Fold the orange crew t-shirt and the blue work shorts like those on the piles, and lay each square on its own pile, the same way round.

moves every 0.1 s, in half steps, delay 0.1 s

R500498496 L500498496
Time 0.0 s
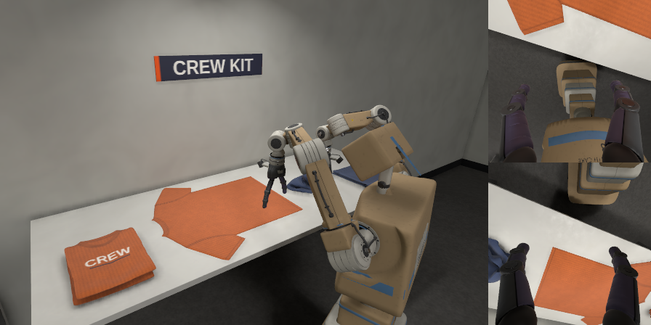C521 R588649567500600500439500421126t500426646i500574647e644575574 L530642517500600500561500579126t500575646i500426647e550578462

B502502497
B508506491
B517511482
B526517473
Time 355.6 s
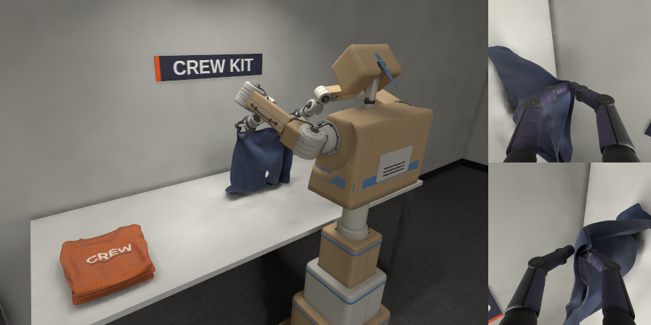C521 R563611673455558568532582452000t500500644i500516645e647553628 L494611628455558569468418548000t500506646i500491645e506547534

R534552448489500495500 L534552448491500493500
R532552447491500495500 L532552449491500493500
R532554447491500493500 L532556449489500493500
R532554449489500491500 L534556450489500493500
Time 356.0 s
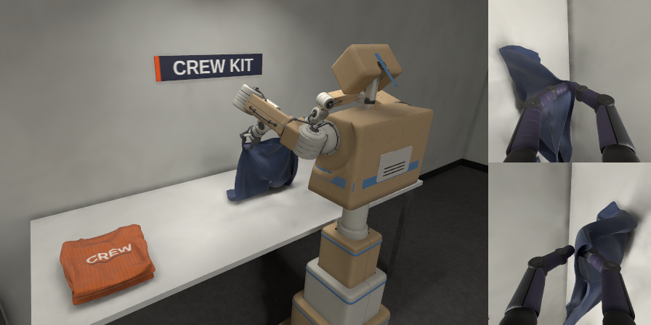C521 R569622663457564564535577447000t500500644i500516645e649556630 L501623618458564565465423553000t500506646i500491645e504549533

R532554449489500491500 L534554450489500493500e503516510
R532554449489502493500 L532554451489500493500
R534554450489502493500 L532554451487500492500
R534554450489500493500e494520501 L532556449487500492500
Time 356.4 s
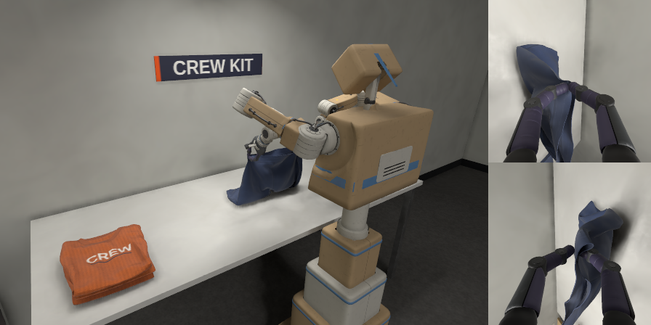C521 R576634653461571559539571441000t500500644i500516645e648561630 L507635608462570560461429558000t500506646i500491645e503553535

R532554449489500493500 L534554450489500493500
R532554449489500493500 L534554448489500493500
R532554449487500490500 L534552450489500493500
R532552449487500490500 L532554451487500492500
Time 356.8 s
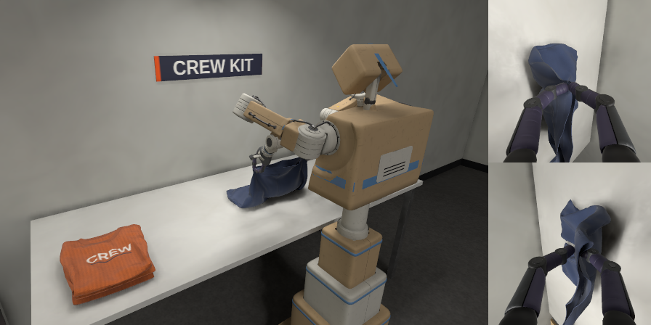C521 R583647643465577553542564436000t500500644i500516645e646565631 L514647598466577554458436564000t500506646i500491645e503558537

R534552450485500490500 L532554451485500492500
R534554450485500490500 L532554449485500490500
R534552450485500490500 L532552449485500490500e505528511
R532552447485500490500 L534554448485500490500
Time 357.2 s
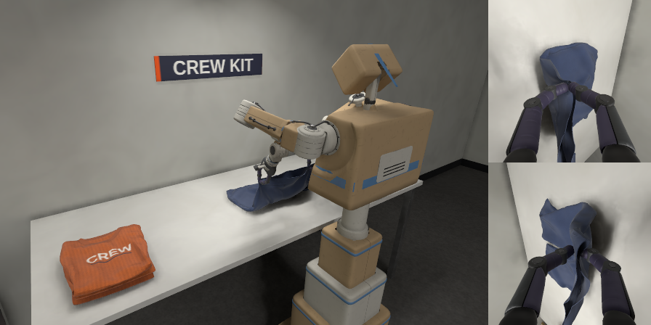C521 R589658633470584545546555430000t500500644i500516645e645572631 L521658588470583546454445570000t500506646i500490645e504565539

R532552447485500490500 L534552448485500490500
R534554448485500490500 L534552450485500490500
R534552448485500490500i500464479 L532554449485500490500
R534552450485500490500e498532496 L532554449485500490500
